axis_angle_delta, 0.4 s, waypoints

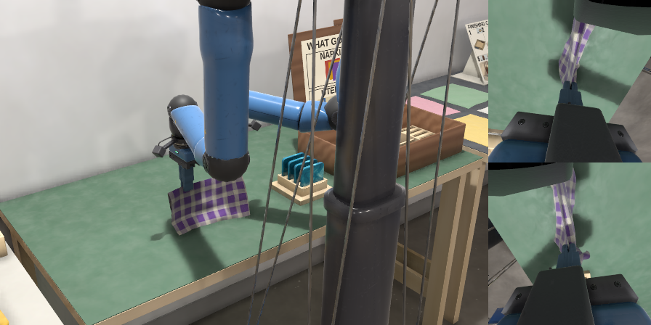R 399 0 928, 0 0 -100, 100 -1 0, 2. L 401 137 929, 0 0 -100, -100 1 0, 2. Base. Camera -880 863 1678, 74 -53 -42, -59 -81 -1

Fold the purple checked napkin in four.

right position: 1.5 0.0 2.8; rotation: -0.37 -0.29 0.88 0.1; gripper: 0.2
left position: 1.2 0.0 2.7; rotation: 0.31 0.48 0.82 0.3; gripper: 0.3
base: 0.0 0.0 0.0
